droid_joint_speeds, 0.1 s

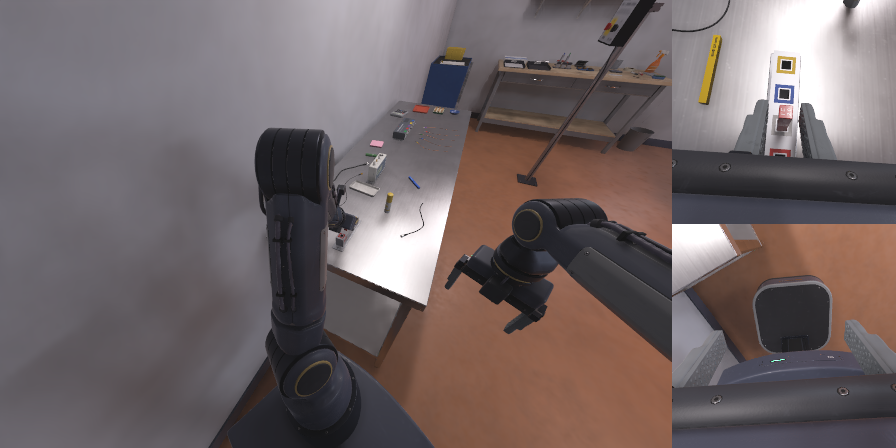R joints -40 27 5 88 -17 79 50, 376 28 1126, 0 0 -100, 0 -100 0, 110. L joints -8 18 -53 119 -76 -14 60, 443 478 981, 62 25 -74, 37 -93 0, 28. Torso joints 540. Base. Camera 26 63 1556, 47 53 -71, 75 -66 0

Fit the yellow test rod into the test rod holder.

[0.00, 0.00, 0.00, 0.00, 0.00, 0.00, 0.00, 0.00, -0.44, -0.28, -0.41, 0.27, 0.79, -0.02, -0.91, 0.75, 0.000, 0.000, 0.000, 0.00]
